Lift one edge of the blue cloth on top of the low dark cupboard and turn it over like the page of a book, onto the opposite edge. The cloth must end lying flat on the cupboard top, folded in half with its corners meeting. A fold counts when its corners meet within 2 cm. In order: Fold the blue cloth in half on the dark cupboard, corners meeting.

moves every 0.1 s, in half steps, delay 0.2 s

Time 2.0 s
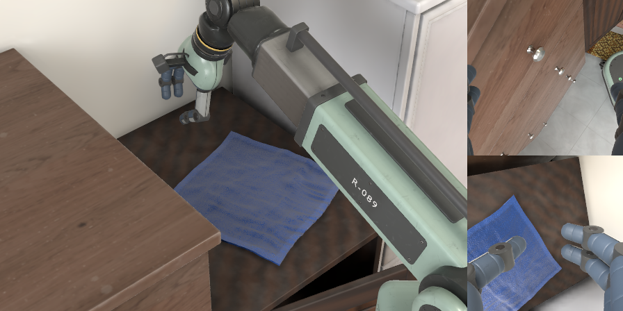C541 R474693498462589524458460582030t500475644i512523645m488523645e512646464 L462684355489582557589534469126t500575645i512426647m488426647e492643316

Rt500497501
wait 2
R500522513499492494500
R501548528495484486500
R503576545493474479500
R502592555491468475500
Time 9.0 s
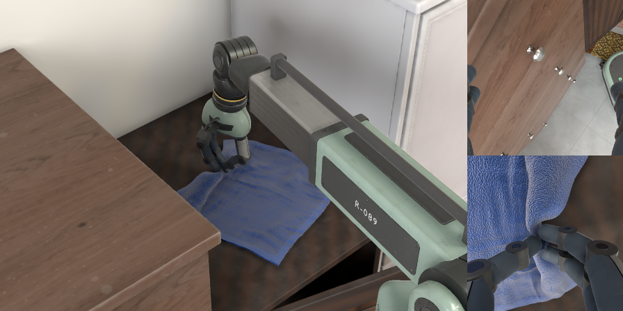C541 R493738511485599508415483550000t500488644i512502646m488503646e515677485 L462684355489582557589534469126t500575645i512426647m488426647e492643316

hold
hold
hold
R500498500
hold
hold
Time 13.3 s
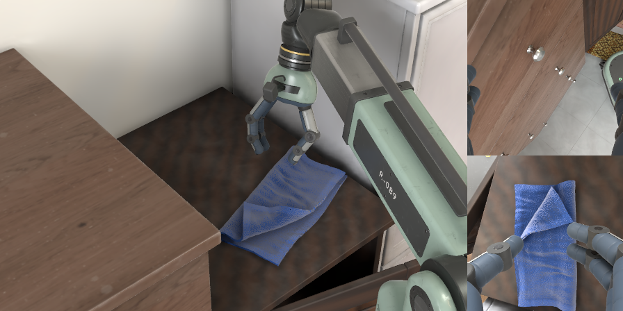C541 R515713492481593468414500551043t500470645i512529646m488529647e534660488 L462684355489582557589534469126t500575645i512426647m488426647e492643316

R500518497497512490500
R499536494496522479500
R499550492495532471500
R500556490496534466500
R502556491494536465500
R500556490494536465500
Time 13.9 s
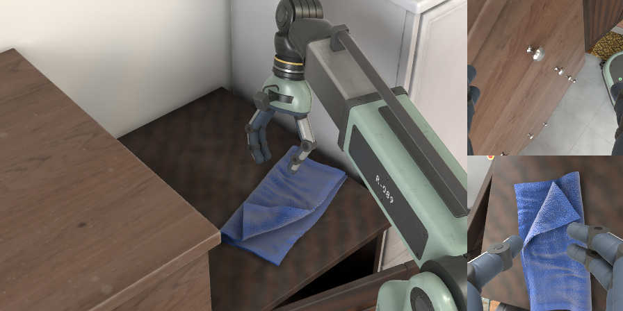C541 R515720491489594468423513563043t500470645i512529646m488529647e530665487 L462684355489582557589534469126t500575645i512426647m488426647e492643316

R502556491494536465500
R500558490496534466500
R500560490497528475500
R501560488498520483500
R504558478
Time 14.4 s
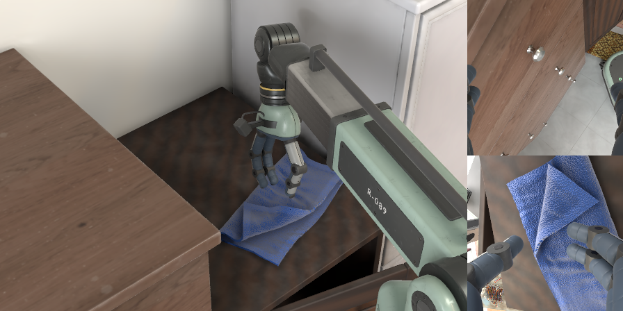C541 R516733489504594465446531578043t500470645i512529646m488529647e524675487 L462684355489582557589534469126t500575645i512426647m488426647e492643316

R507550465
R509532446
R511512427501500498500
R514498417
R515490413
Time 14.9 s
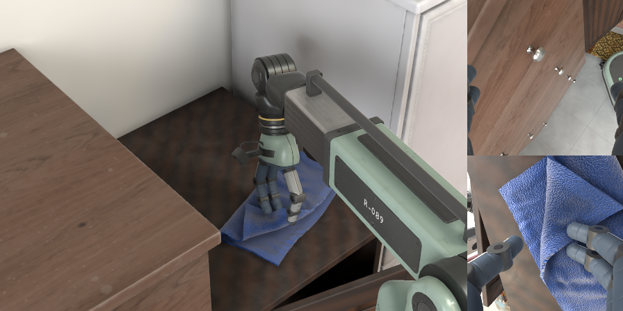C541 R517742481506593464451534581043t500470645i512529646m488529647e524683480 L462684355489582557589534469126t500575645i512426647m488426647e492643316

R514486414
R512476420
R509446443
R505418474499502502500t500494500i500506500m500506500
R499408507504512511500t500482500i500518500m500518500
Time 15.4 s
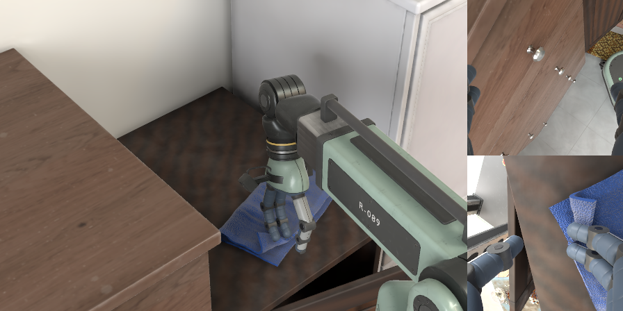C541 R520738464506593465451533581043t500470645i512529646m488529647e528680463 L462684355489582557589534469126t500575645i512426647m488426647e492643316

R497416533510522520500t500477500i500523500m500523500
R496426550513532525500t500483500
R494430559515534530500
R492432562515536530500
R492434562517536531500m500501500
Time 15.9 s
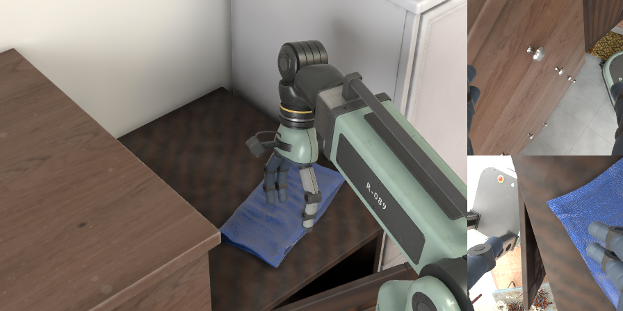C541 R519721470489595471461522589088t500447646i512552647m488552647e536666465 L462684355489582557589534469126t500575645i512426647m488426647e492643316

R492434562517536531500
R493436561517536531500
R492440555515532527500
R494448546513528523500
R497464530509518515500
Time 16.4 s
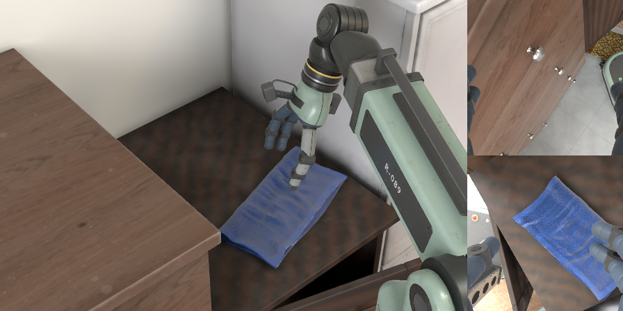C541 R517708483463592488482505598090t500446646i512553646m488553647e546657467 L462684355489582557589534469126t500575645i512426647m488426647e492643316

R498482516
R499494504502504504500
R499498502
hold
hold
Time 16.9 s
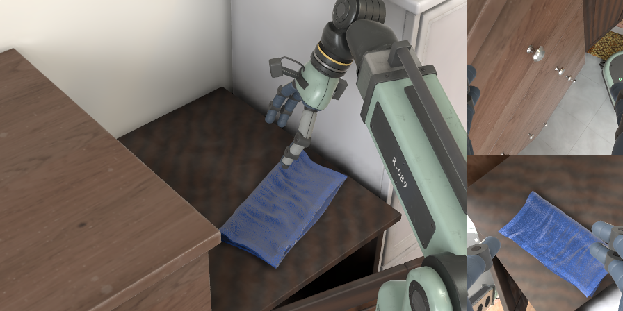C541 R516703488456590495490500599090t500446646i512553646m488553647e549654467 L462684355489582557589534469126t500575645i512426647m488426647e492643316

hold
hold
hold
hold
hold
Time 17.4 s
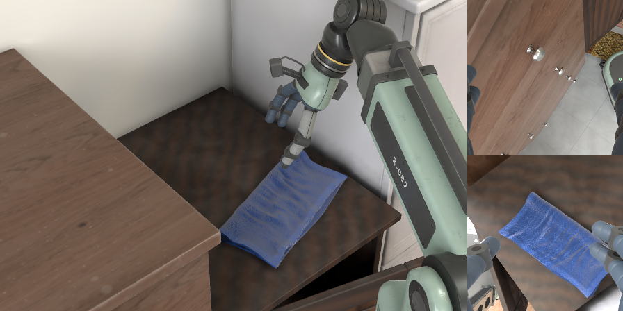C541 R516703488456590495490500600090t500446646i512553646m488553647e549654467 L462684355489582557589534469126t500575645i512426647m488426647e492643316

hold
hold
hold
hold
hold
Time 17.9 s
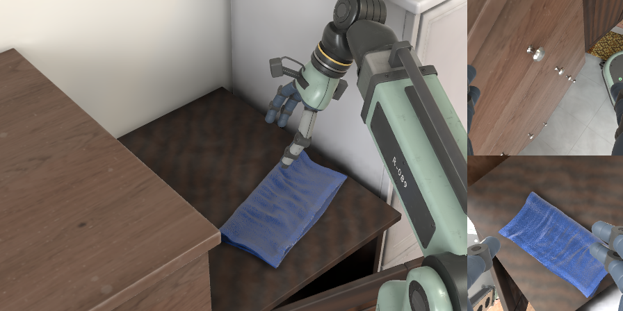C541 R516703488456590495490500600090t500446646i512553646m488553647e549654467 L462684355489582557589534469126t500575645i512426647m488426647e492643316

done
